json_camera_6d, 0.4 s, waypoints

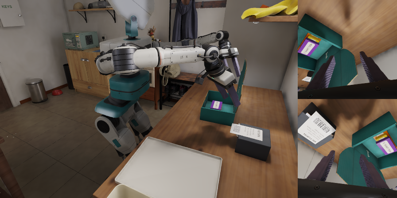R 361 2 769, 56 66 50, -27 -43 86, 66. L 514 -142 1057, 23 97 -10, 92 -18 35, 66. Base. Camera 519, -2 -90 -44
{"right": {"position": [0.361, 0.002, 0.769], "rotation": [-0.784, 0.617, 0.065, -0.268, -0.432, 0.861], "gripper": 0.066}, "left": {"position": [0.514, -0.142, 1.057], "rotation": [-0.320, 0.177, 0.931, 0.919, -0.182, 0.350], "gripper": 0.066}, "base": [0.000, 0.000, 0.000]}

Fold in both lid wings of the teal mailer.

{"right": {"position": [0.398, -0.009, 0.791], "rotation": [-0.794, 0.601, 0.094, -0.228, -0.437, 0.870], "gripper": 0.066}, "left": {"position": [0.517, -0.123, 1.018], "rotation": [-0.357, 0.184, 0.916, 0.899, -0.199, 0.390], "gripper": 0.066}, "base": [0.000, 0.000, 0.000]}
